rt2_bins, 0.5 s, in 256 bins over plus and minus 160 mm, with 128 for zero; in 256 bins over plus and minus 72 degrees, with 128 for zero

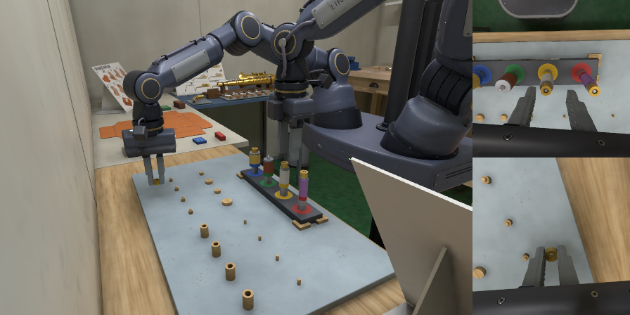R 664 -102 864, 0 0 -100, 96 -26 0, 15. L 401 75 945, 0 0 -100, 10 99 0, 40. Base. Camera 756 577 1174, -39 -85 -37, -90 43 -3

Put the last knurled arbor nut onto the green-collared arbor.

0 65 151 165 128 128 211 255 110 163 168 128 129 224 163 128 128 128
